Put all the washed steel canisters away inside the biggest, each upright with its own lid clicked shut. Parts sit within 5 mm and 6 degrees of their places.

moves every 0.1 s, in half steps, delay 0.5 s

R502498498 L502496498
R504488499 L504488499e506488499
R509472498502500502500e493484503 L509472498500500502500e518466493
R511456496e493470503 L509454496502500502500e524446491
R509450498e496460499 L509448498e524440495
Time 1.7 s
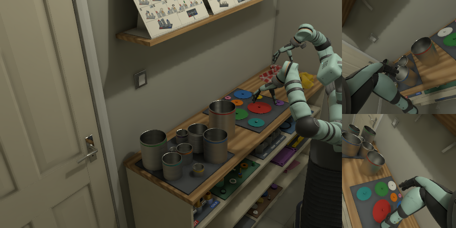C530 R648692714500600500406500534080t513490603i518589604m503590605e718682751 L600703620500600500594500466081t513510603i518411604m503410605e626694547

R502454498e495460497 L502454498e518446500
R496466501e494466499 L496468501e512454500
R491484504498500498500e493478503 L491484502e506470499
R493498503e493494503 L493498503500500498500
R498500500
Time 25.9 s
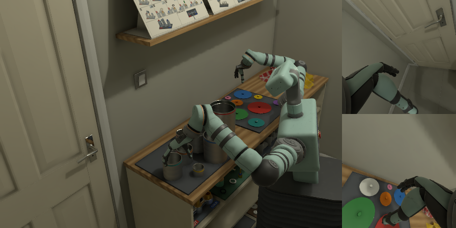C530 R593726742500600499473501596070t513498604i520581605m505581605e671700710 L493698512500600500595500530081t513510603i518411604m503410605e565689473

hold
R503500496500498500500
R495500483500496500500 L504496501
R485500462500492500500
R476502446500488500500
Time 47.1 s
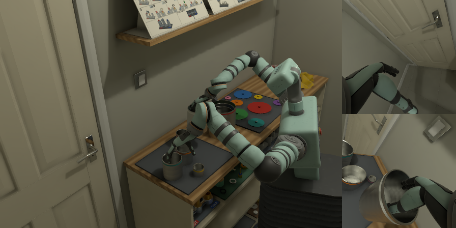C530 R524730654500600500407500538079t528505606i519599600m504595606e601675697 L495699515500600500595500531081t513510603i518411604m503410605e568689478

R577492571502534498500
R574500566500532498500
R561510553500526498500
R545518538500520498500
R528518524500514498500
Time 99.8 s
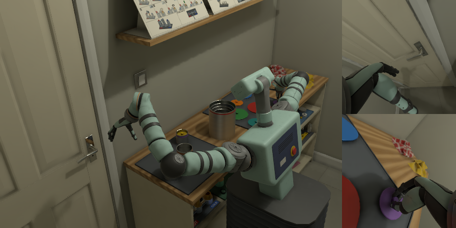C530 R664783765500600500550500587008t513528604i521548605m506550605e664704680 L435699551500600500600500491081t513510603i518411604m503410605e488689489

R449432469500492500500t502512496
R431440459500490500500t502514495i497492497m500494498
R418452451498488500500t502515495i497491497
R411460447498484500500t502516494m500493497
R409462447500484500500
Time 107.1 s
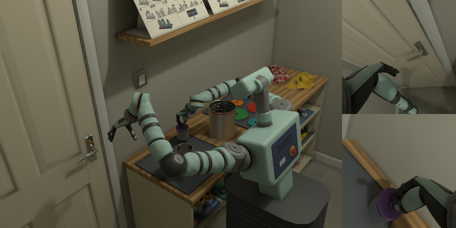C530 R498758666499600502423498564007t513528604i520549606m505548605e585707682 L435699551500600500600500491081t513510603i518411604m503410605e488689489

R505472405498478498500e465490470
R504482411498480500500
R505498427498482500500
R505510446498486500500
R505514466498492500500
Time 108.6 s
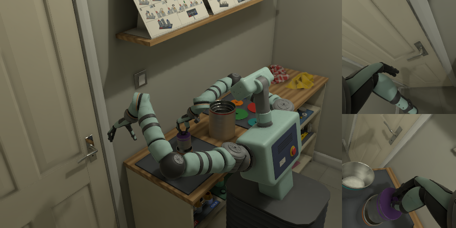C530 R499742622501600500406501535007t513528604i520549606m505548605e572697669 L435699551500600500600500491081t513510603i518411604m503410605e488689489

R504538501
R502554498
R502564498
R504560501e495548503
R504548501
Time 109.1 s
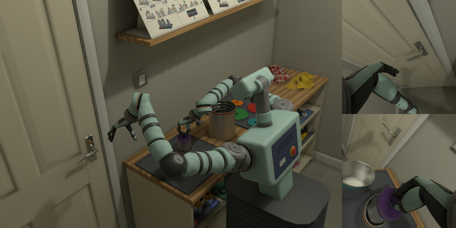C530 R499747622495600498406496535007t513528604i520549606m505548605e573700672 L435699551500600500600500491081t513510603i518411604m503410605e488689489

R504532499
R504518499
hold
hold
hold
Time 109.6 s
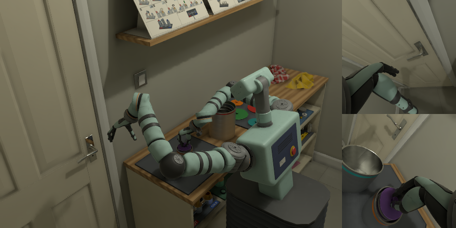C530 R499762622495600498406496535007t513528604i520549606m505548605e571709672 L435699551500600500600500491081t513510603i518411604m503410605e488689489

Rt501512496i499492497m500495497
R502496500t500504499i500497499m500498499
R502488500t500499500i500501500m500501500
R504476503t500499500i499502500m500501500
R507456506t500498500i499502500m500502500
R512438513500502500500t500498500i499502500m500502500
R526434534500508500500t500495500i500507500m500506500
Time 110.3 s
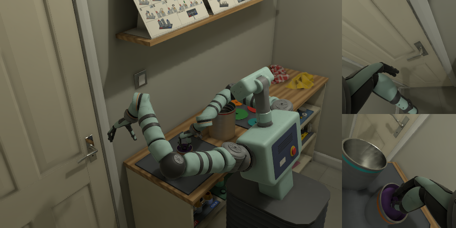C530 R500767622495600498406496535007t513528604i520549606m505548605e571713672 L435699551500600500600500491081t513510603i518411604m503410605e488689489

R539440557500516500500t500490500i500512499m500511500
R550452575500520500500m500511500e560472537
R558464587500522498500e571482541
R561468590500524498500m501503500e576486538
R561470590500526498500
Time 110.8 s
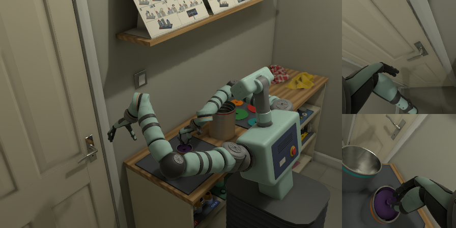C530 R500760623495600498406496535011t513526605i520551606m505550605e573707673 L435699551500600500600500491081t513510603i518411604m503410605e488689489

R561472592500528498500
R561472592500528498500
R561472592501528496500
R563472592501530496500
R563474592500530498500
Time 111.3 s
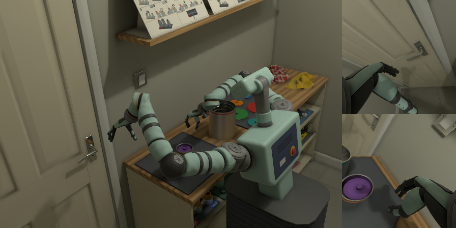C530 R513746645495600499415496552033t513516605i520563605m505563605e591699684 L435699551500600500600500491081t513510603i518411604m503410605e488689489

R561478592500528498500
R562484594500528498500
R562490594500530498500
R563494592500530498500
R562498594500528498500
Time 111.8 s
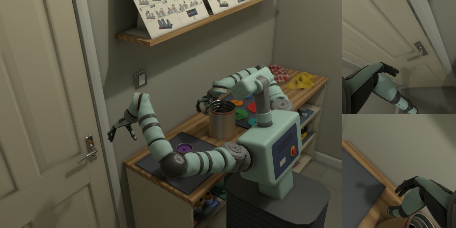C530 R530739670496600500432497573034t513516605i520563605m506563605e614695689 L435699551500600500600500491081t513510603i518411604m503410605e488689489

R563504592502526498500
R561510592502524498500
R559522590500524498500
R558534587500522498500
R556544585500520498500
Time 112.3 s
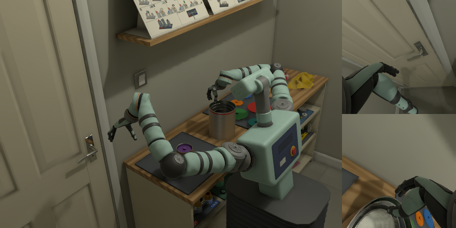C530 R546735696497600500454499589034t513516605i520563605m506563605e633694689 L435699551500600500600500491081t513510603i518411604m503410605e488689489

R557548583502520500500
R555548581502518500500
R555548581502518500500
R555550583500516498500
R553550582500516498500
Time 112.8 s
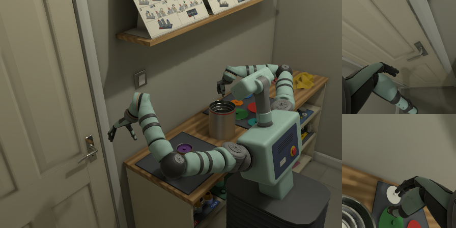C530 R562741722499600500476499597034t513516605i520563605m506563605e644697687 L435699551500600500600500491081t513510603i518411604m503410605e488689489

R553550582502516500500
R553550580502514500500
R551550578502512500500
R546550573502510500500
R537550557502508498500
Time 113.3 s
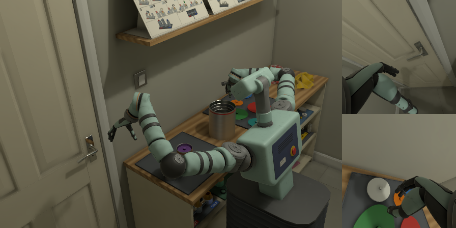C530 R576753743499600500492500600034t513516605i520563605m506563605e646702688 L435699551500600500600500491081t513510603i518411604m503410605e488689489

R525548540502506498500
R514534521502504500500
R506522509
hold
R500500498
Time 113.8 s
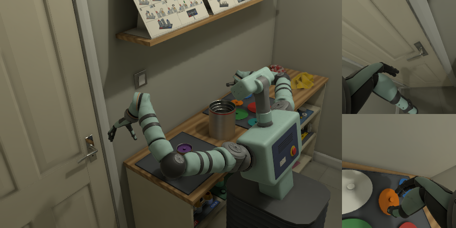C530 R591768765500600499505501600034t513516605i520563605m506563605e641710690 L435699551500600500600500491081t513510603i518411604m503410605e488689489

hold
hold
hold
hold
R497496495
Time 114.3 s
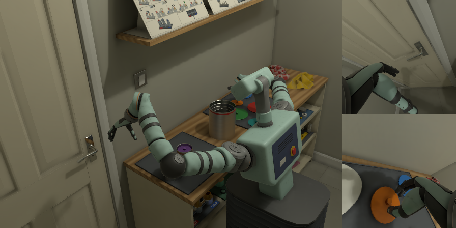C530 R596778774500600500509500600034t513516605i520563605m506563605e637716692 L435699551500600500600500491081t513510603i518411604m503410605e488689489

hold
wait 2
R498502498t500506500i500496500m500495500
R498508500
R498512500t500506500i500496500m500495500
R498516500t500505500i500496500m500495500
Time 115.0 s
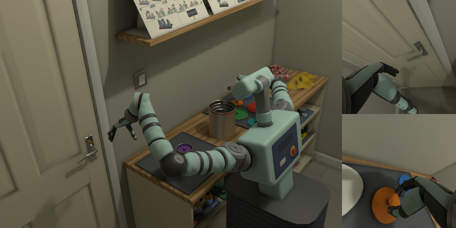C530 R595778774500600500509500600034t513516605i520563605m506563605e637716692 L435699551500600500600500491081t513510603i518411604m503410605e488689489

R500514498t500505500i500496500m500495500
R500510498i500496500m500495500
R500504498t499504500i500496500m500495500
Rt499505500i500496500m500495500
Ri500496500m500495500
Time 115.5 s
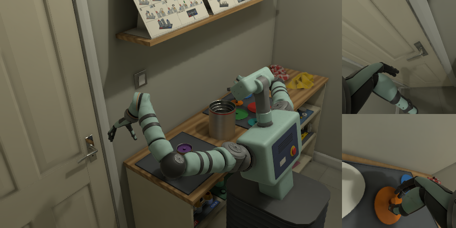C530 R595780774500600500509500600025t513521605i520559605m506558605e636717692 L435699551500600500600500491081t513510603i518411604m503410605e488689489

Rt500500499i500496500m500500499
Rt500500499i500496500
Ri500495500
Ri500495500
Ri500495500
